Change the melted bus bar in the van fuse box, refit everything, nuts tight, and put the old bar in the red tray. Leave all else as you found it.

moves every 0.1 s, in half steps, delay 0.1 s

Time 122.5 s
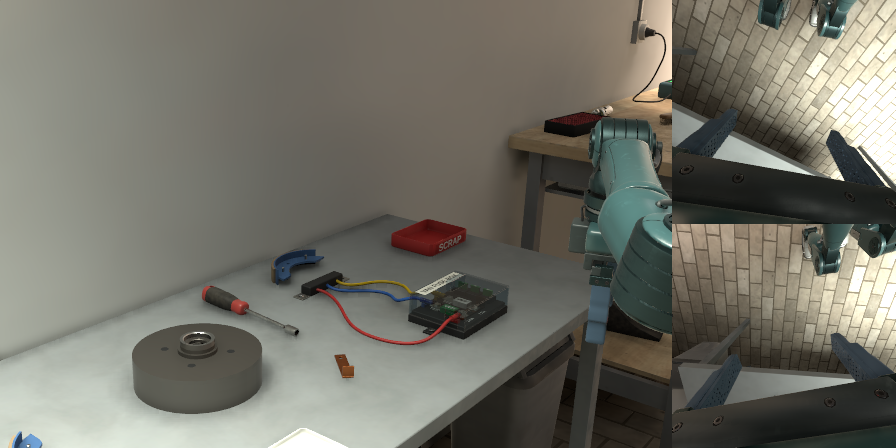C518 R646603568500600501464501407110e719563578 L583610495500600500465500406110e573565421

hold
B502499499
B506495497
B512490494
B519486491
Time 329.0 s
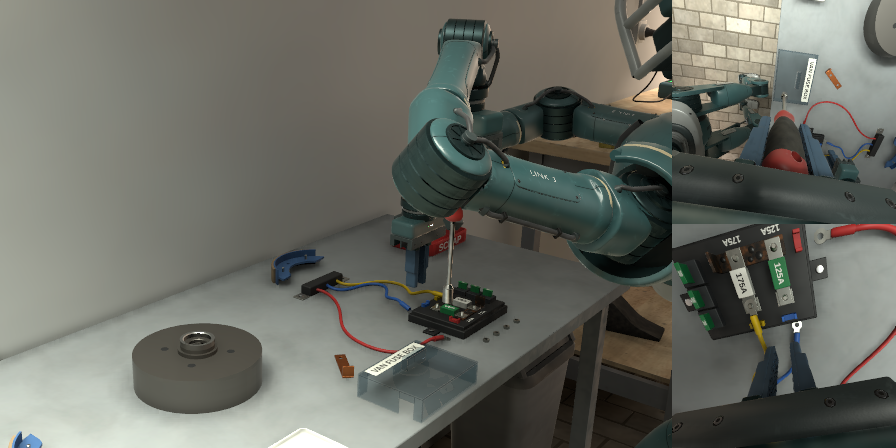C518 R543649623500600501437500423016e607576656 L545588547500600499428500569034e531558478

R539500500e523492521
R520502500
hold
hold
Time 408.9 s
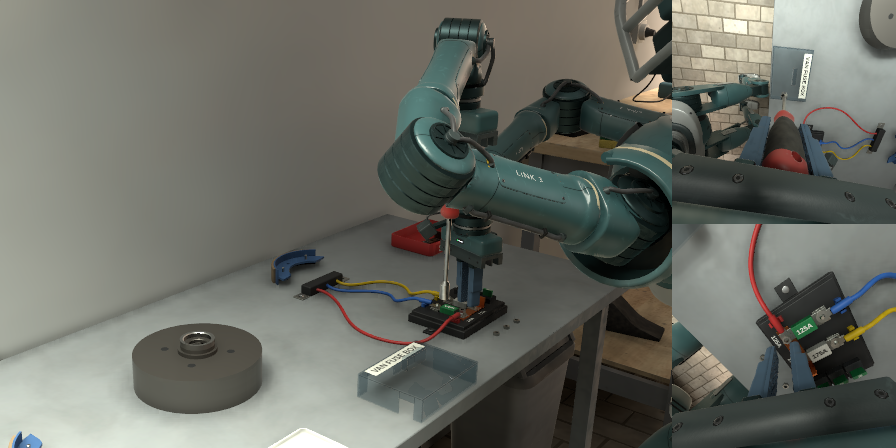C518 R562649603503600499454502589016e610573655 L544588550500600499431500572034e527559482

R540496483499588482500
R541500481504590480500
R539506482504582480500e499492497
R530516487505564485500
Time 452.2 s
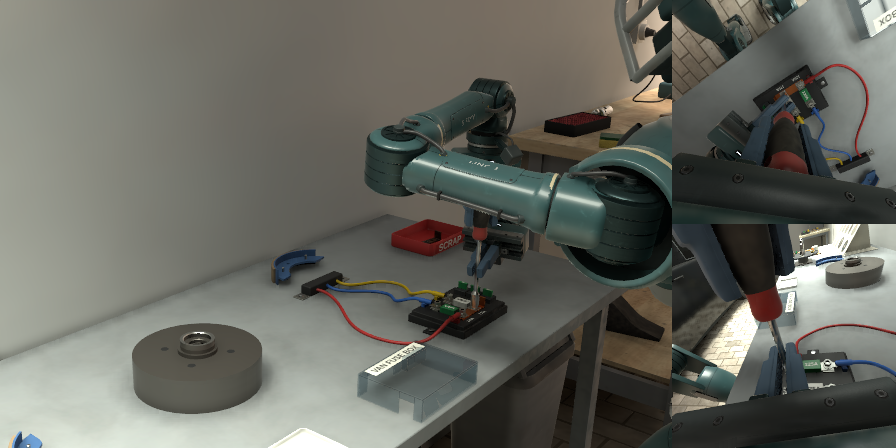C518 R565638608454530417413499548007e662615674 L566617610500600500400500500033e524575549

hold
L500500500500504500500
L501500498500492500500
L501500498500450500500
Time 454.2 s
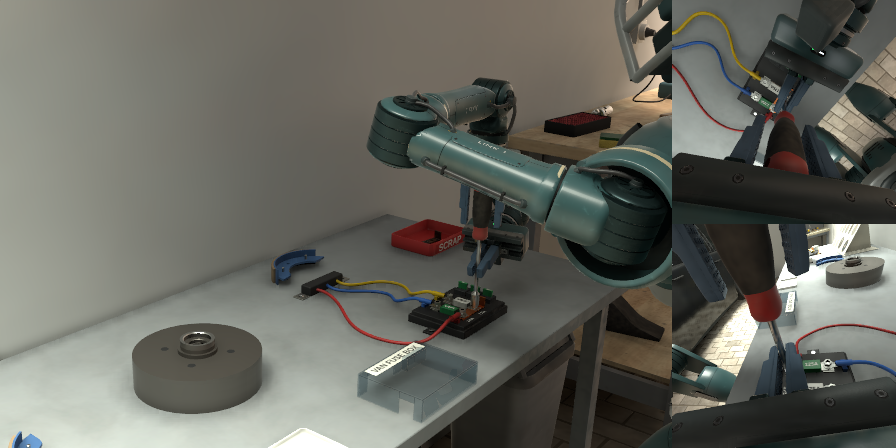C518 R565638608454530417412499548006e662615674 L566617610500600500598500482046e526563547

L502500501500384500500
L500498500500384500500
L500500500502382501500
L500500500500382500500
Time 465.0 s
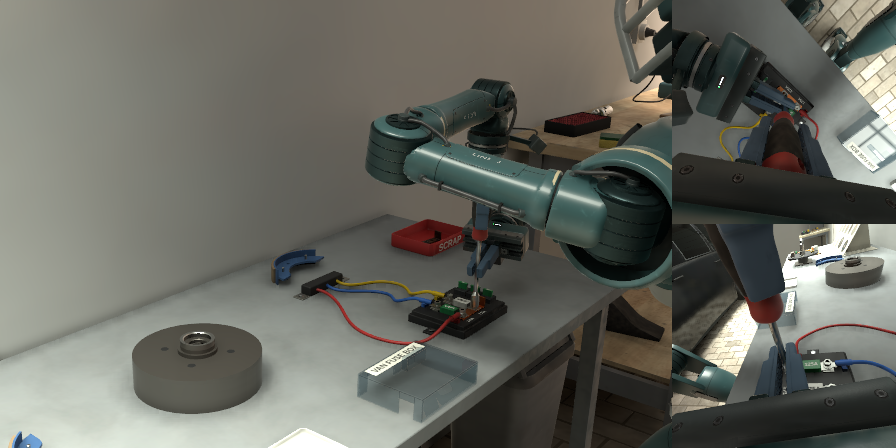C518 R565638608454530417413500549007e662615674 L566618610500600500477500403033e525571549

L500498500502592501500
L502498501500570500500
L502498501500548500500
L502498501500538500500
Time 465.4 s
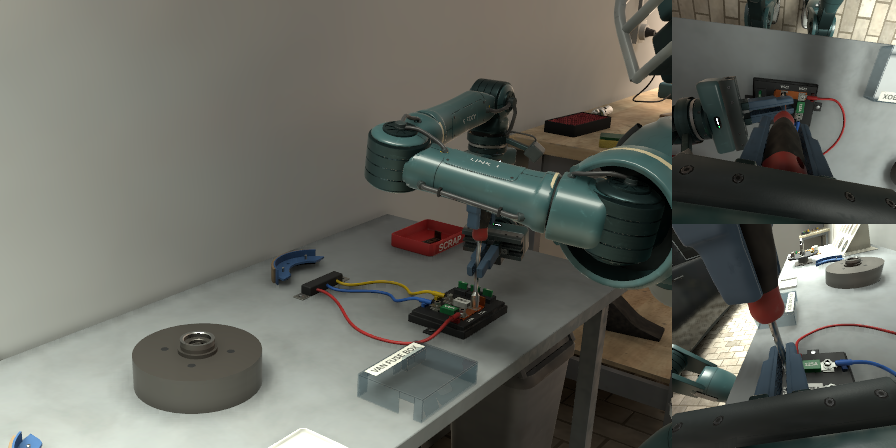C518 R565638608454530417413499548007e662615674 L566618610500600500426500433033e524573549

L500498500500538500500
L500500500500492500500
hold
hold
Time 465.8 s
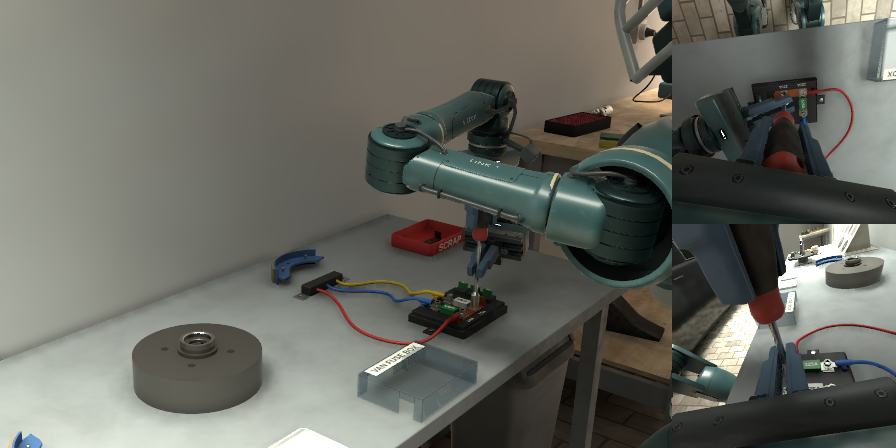C518 R565638608454530417413499548007e662615674 L566618610500600500418500442033e524574549

hold
hold
R500500500500500500517
hold
hold
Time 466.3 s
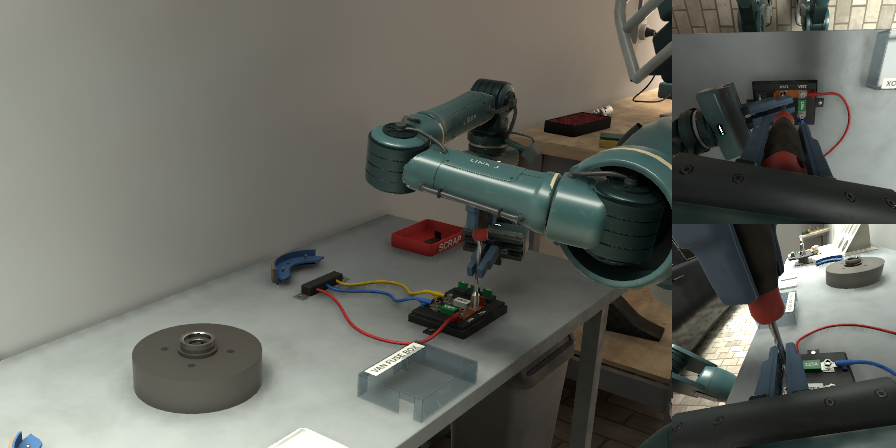C518 R565638608454530417412499548011e662615674 L566618610500600500420500439033e524574549

hold
R501498503 L500498500
R504496511 L500492500
R511492520 L500484500
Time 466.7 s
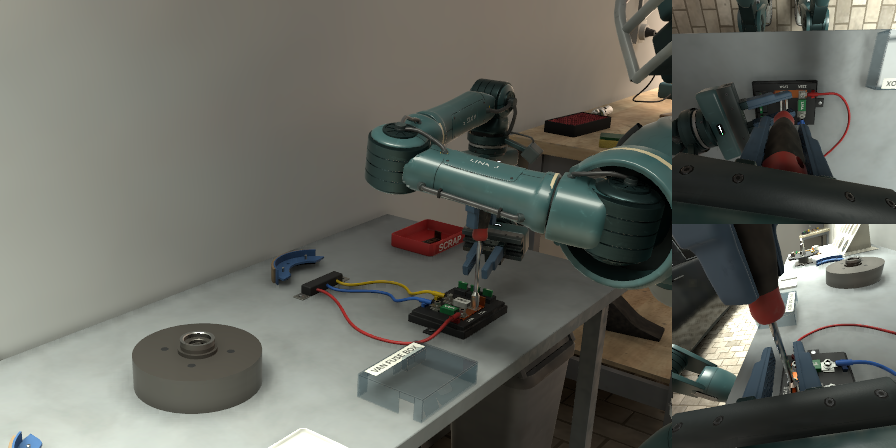C518 R565637608454530417412500548024e662615674 L566618610500600500421500439033e524574549

R519488532 L500476500
R518486534500500500518 L500472500
R504488517 L500476500
R490490498 L499484497500486500500
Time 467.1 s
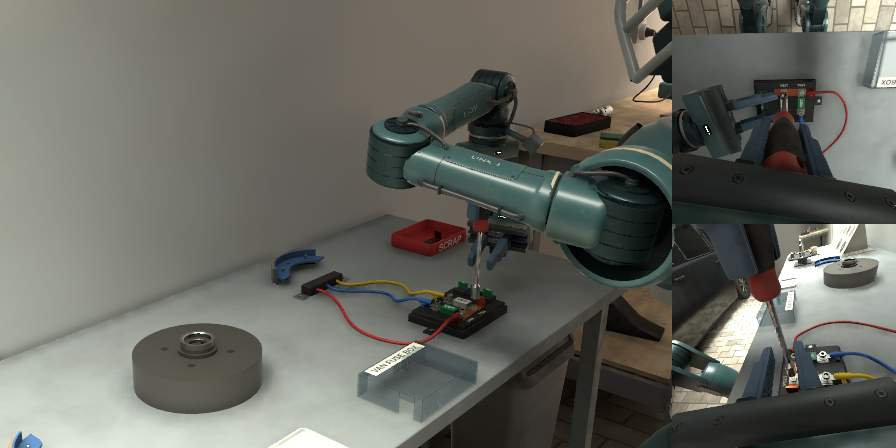C518 R568635614454530417413499549029e667613675 L566613610500600500421500439033e525571549

R481494483 L492492494502442496500
R481496479 L486498492501404494500
R489498486 L485500489499390493500
L485500489497386492500
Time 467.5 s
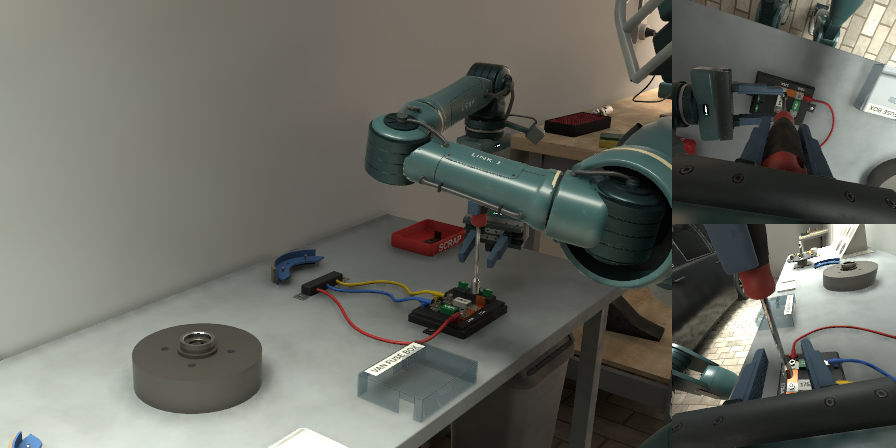C518 R565634612454530417413500548042e663613675 L564611609502600501450501413033e524570547

R500500500 L486500492497386492500e493484475
L486500492494386493500
L484498491492388492500
L484498491491386491500
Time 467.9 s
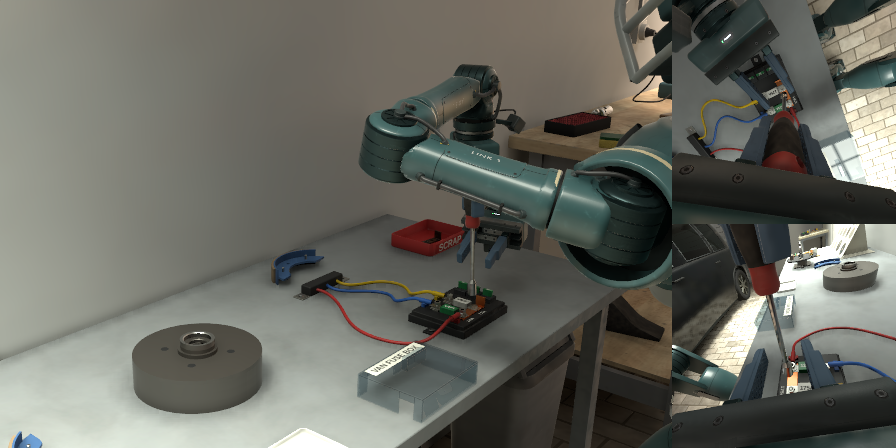C518 R564634612454530417413500549042e663614674 L561611607506600501533499406033e522567541

L484500491489388491500
L486500492489388491500
L486500492486388492500e497484477
L486500492484390491500e499480478
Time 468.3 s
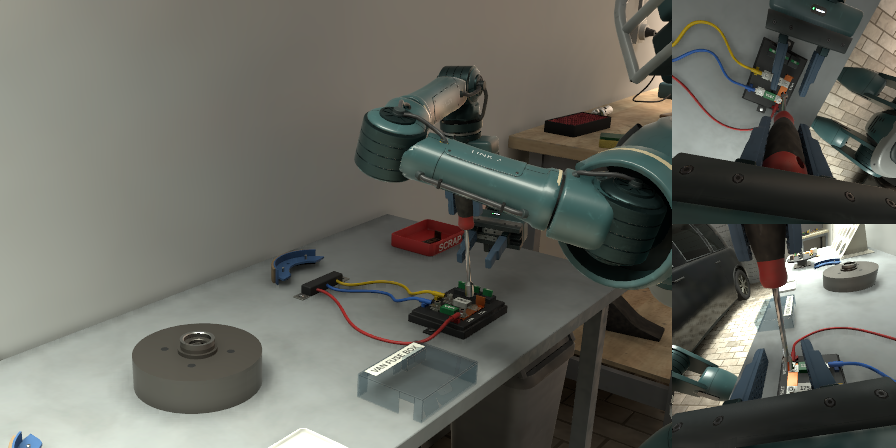C518 R564633612454530417413500549042e663614674 L558611605512599502593489465033e521566536

L486500492484390491500
L484500491483388490500
L484500491480388491500
L486500492478388490500
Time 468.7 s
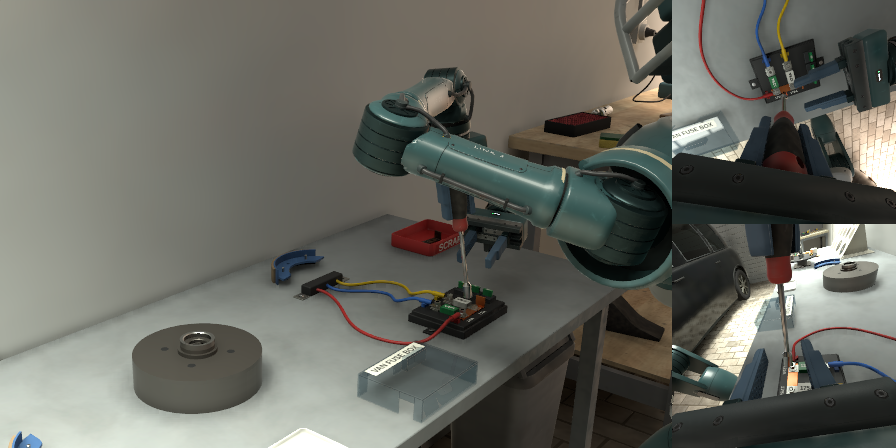C518 R564633612454530417413499549042e663614674 L555611603518598502587483547033e520562531

L486502492478390490500
L484502491478390490500e503480479
L486500492474390489500e504478480
L487500494476404490500e505482485
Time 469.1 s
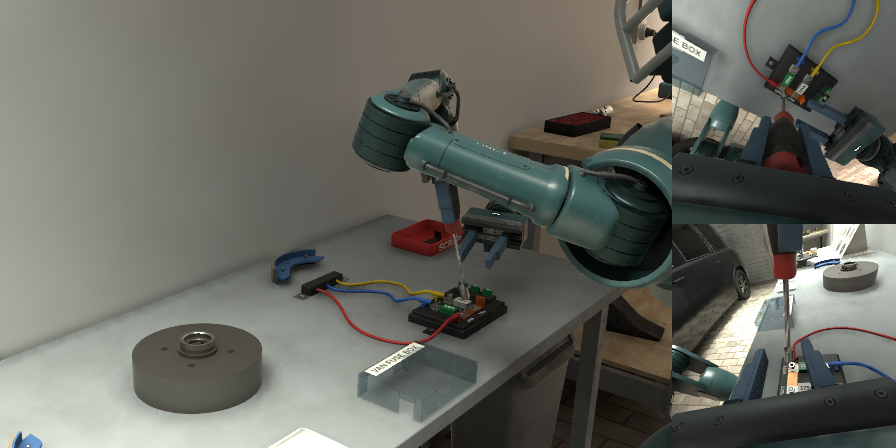C518 R564633612454530417413500549042e663613674 L551612601523597503520492598033e520559527

L493500497487446494500e502490490
L498500499496482498500e500498496
hold
hold
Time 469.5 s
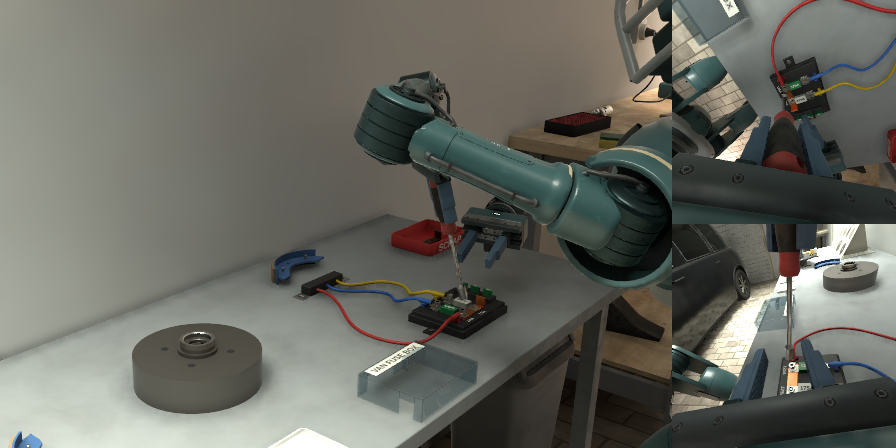C518 R564633612454530417413499549042e663614674 L550612601526596504474503597033e521557525

L500502500
L500506500499498502500
L500512500497496501500
L499514502498496499500
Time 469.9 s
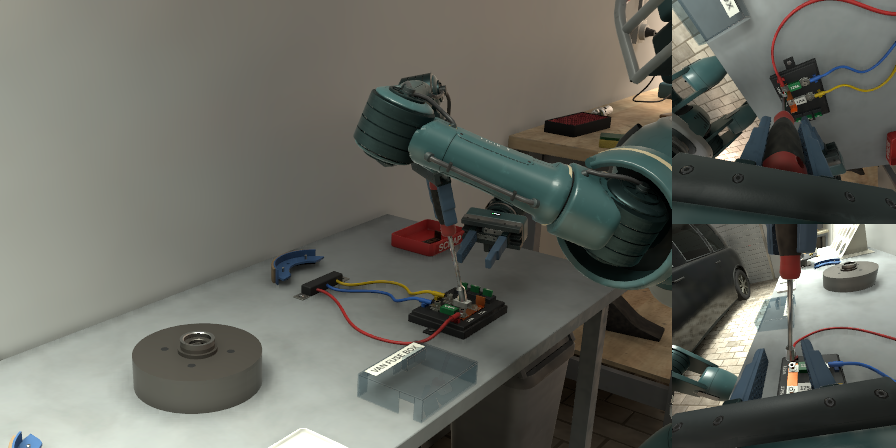C518 R564633612454530417413500549042e663614674 L550613601526597504473503596033e521557525

L497512501
L497508501500498500500
L500506500
L502506501
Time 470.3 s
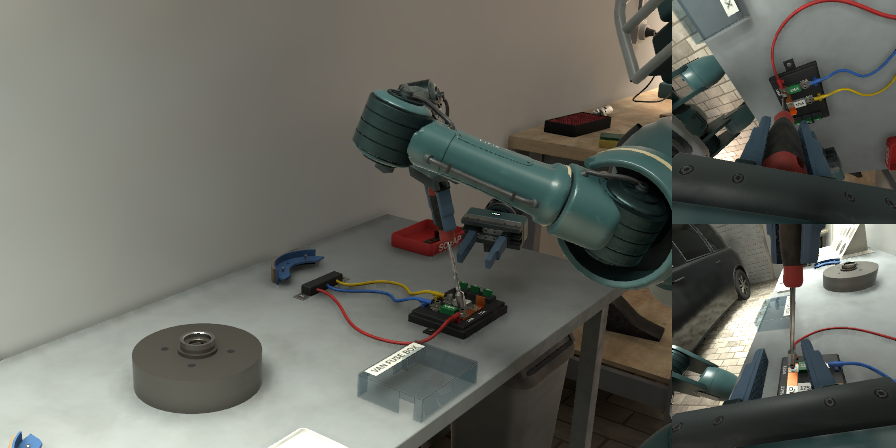C518 R564633612454530417413500549042e663614674 L549615601526596504471504596033e521558525

L500506500
L500506500
hold
L500502500
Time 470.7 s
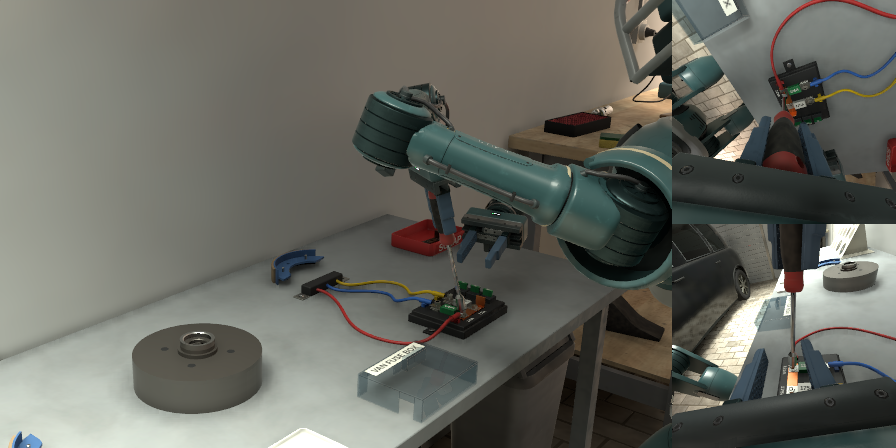C518 R564633612454530417413500549042e663614674 L549617601526596504471504596033e520558525

R498502495 L504502500
R494504489 L508500501499502502500
R490506483 L513498501503514503500
R488508477 L515496500504520506500
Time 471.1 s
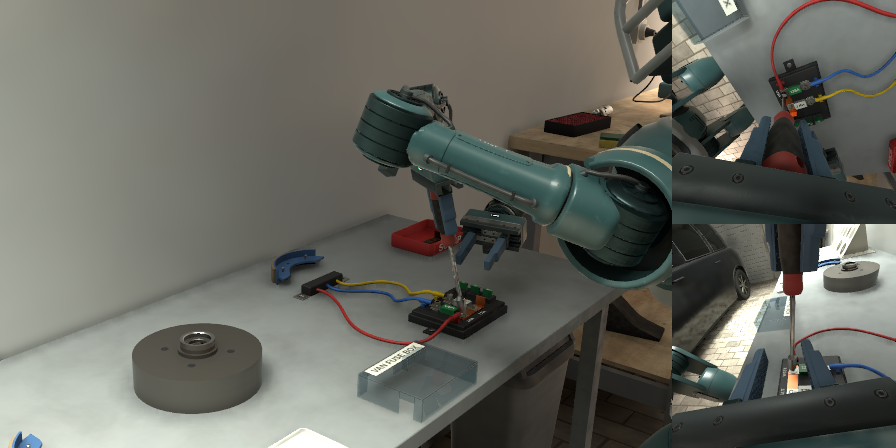C518 R563634610454530417413499549042e662614674 L550617601524597503473504596033e521558526

R486510472 L518496504498490510500
R484510471 L524496506490460513500
R483510473 L526496505495490515500
R484508476500500500482 L525498502502532516500
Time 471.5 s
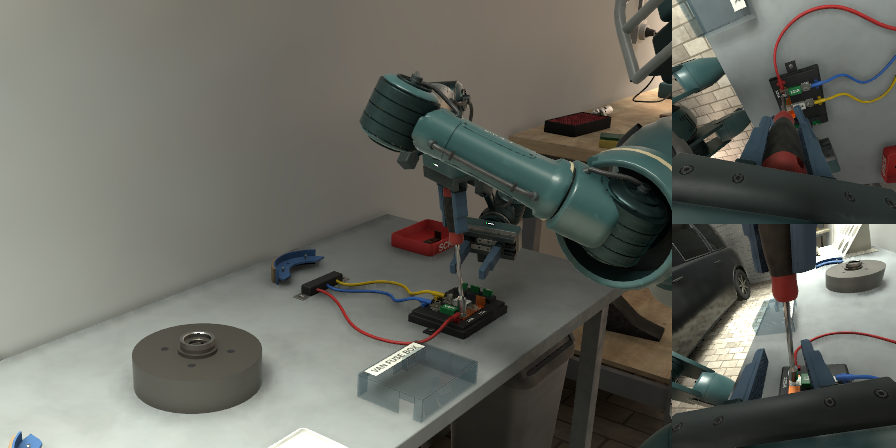C518 R560636604454530417413500548042e657616673 L555617602513599501464503593033e523554529

R489506480 L523498502499510517500
R494504489 L523500503495472515500
R498502495 L514500504496482509500
R499502497500500500484 L504500502499510502500
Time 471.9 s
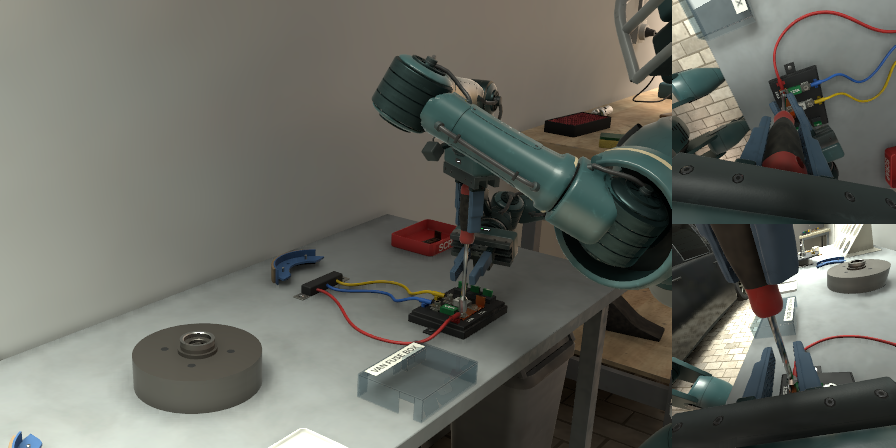C518 R558637600454530417413500548024e654617672 L559616603500600500464501593033e527549535

L500500500501512498500
R500500500
hold
hold
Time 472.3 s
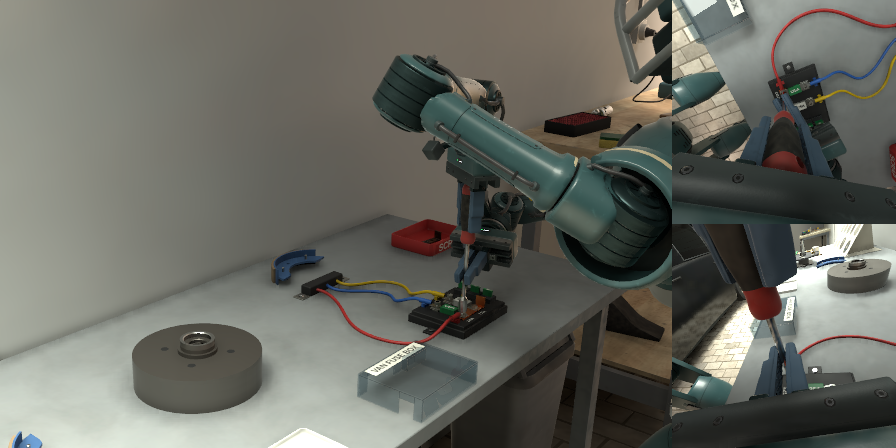C518 R558638600454530417412500548007e653617672 L560616603500600499470501595033e527548536

hold
L500500500500524500500
L500498500500552500500
L500500500501578498500
L501500498501600498500e491518500
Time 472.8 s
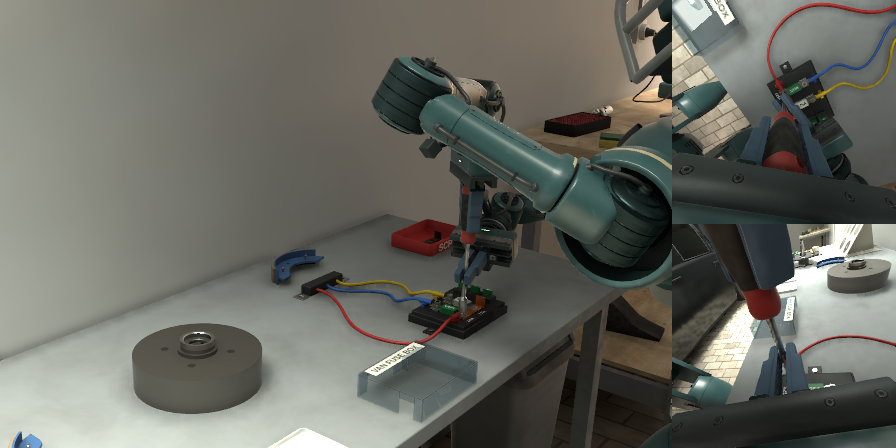C518 R558638600454530417412499548007e653617672 L560616603500600499488501599033e527550536

L501500498500608500500
L501500498500610500500
L500500500501610498500
L498500499501612498500
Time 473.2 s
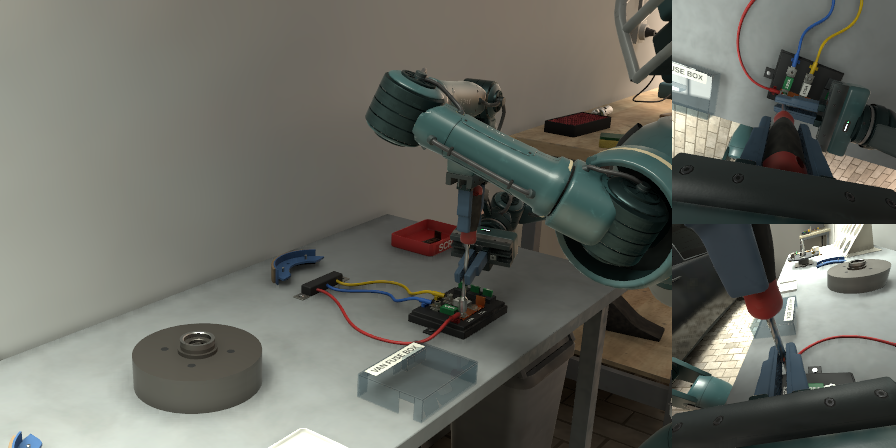C518 R558638600454530417412499548007e654617672 L560616602500600499562501578033e525554537

L500500500500612500500
L500500500500610500500e495516502
L500500500500612500500
L498500499503610499500
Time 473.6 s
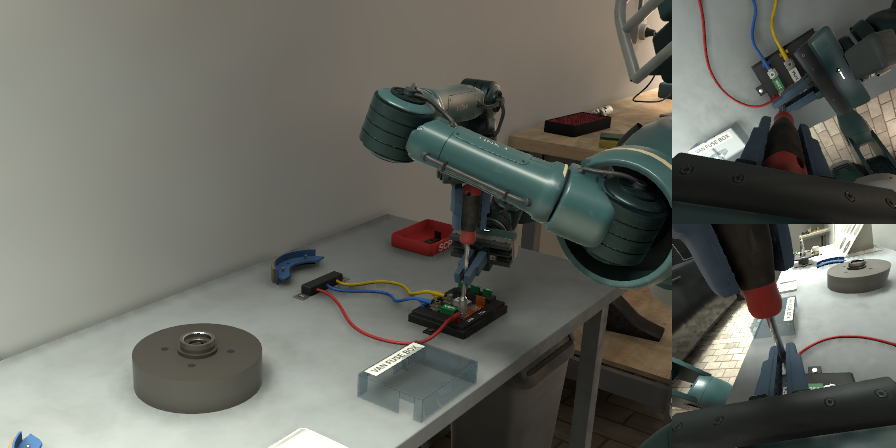C518 R558638600454530417412499548007e653617672 L559617602500600499600500505033e523560537

L498498499503610499500
L500498500500610500500
L499500502500610500500e498512504
L499500502500610500500
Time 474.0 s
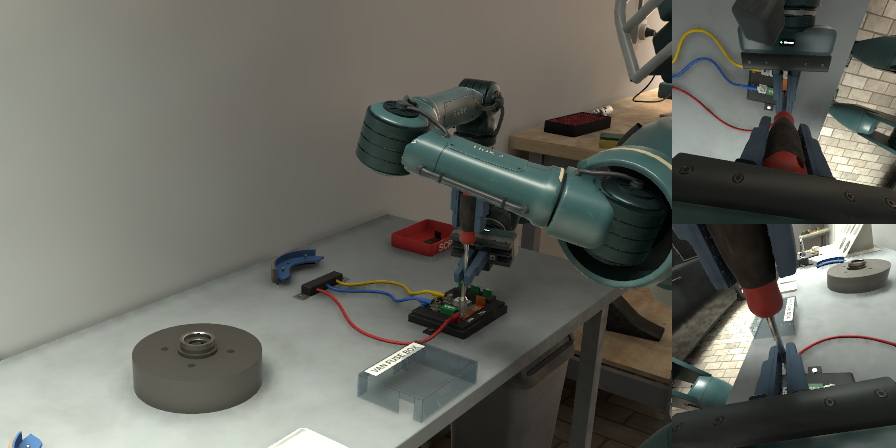C518 R558638600454530417412500548007e653617672 L559616602500600500570500429033e521564538

L499500502500612500500
L499500502500612500500
L499500502503610499500
L500500500503610499500e499510502
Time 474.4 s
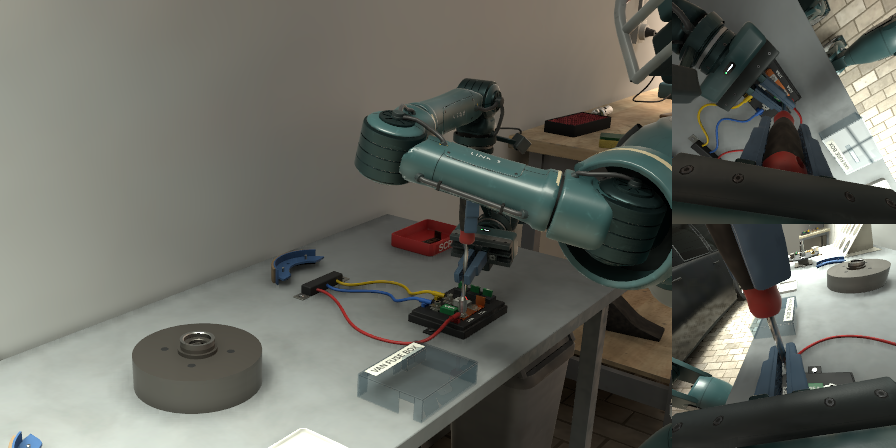C518 R558638600454530417413500549007e654617672 L559617602500600499494499400033e521568538

L501500503502612501500
L501500503500612500500
L499500502500612500500
L499500502501612498500
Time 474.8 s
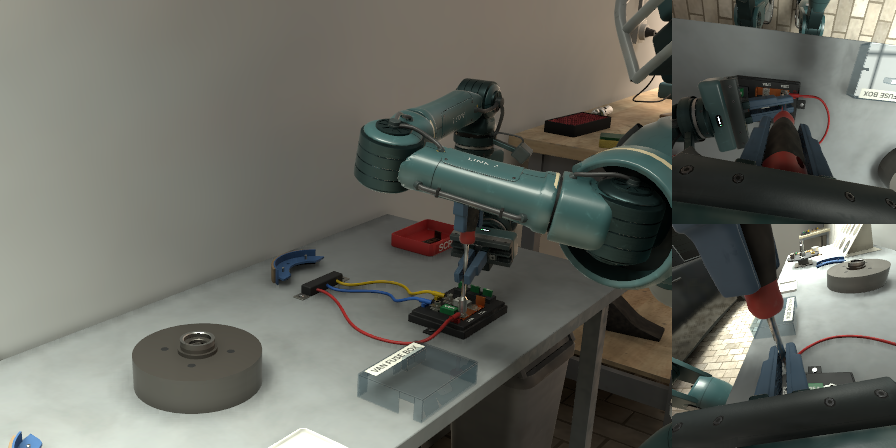C518 R558638600454530417413500549007e654617672 L559617602500600499422500438033e520571539

L502498501503610499500
L502500501502604501513e501504503
L502500501500564500500
L502500501500522500500
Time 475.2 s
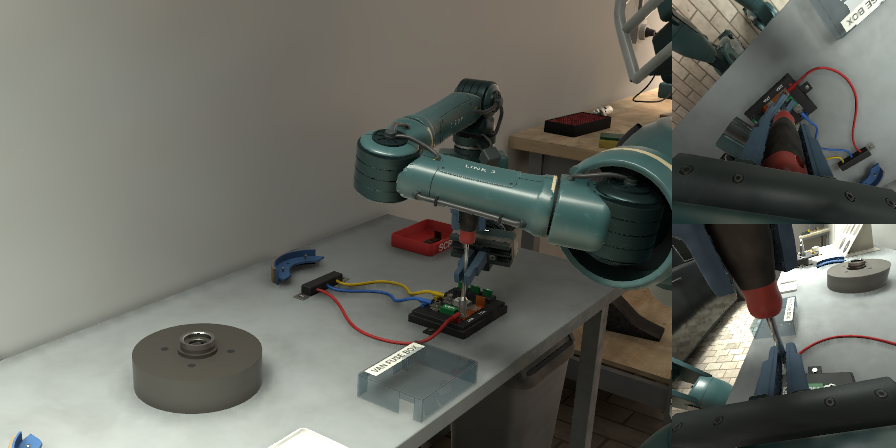C518 R558638600454530416412500548007e653617672 L559617603500600500401500515038e520574540

L500500500500504500500
L500500500500492500500
L500500500500450500500
L500500500500408500500
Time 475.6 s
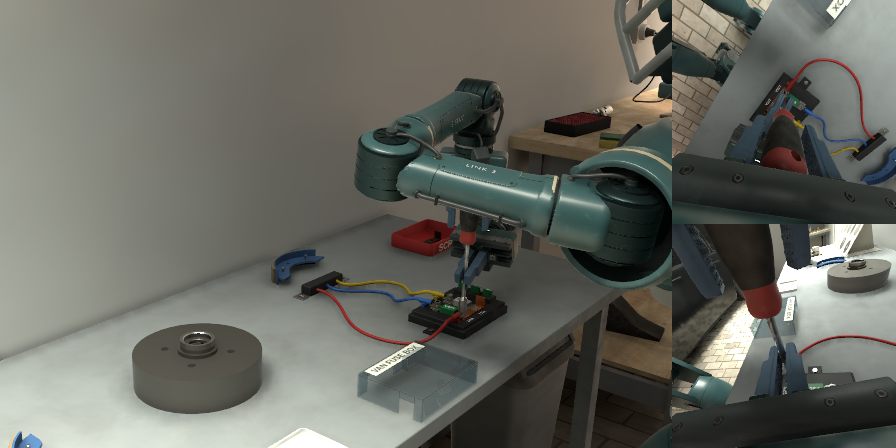C518 R558638600454530417412500548007e653617672 L559617603500600500403500523046e520574540

L501500498500388500500
L501500498500382500500
L500500500500382500500
L500500500500384500500e502482496
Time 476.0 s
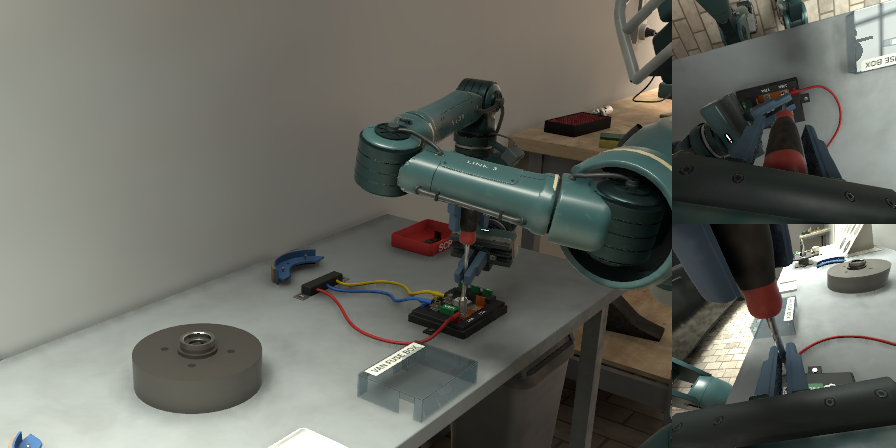C518 R558638600454530417412500548007e653617672 L559617603500600500415500448046e520571539

L500500500500384500500
L500500500500382500500
L500500500500384500500
L500500500500382500500e504476495
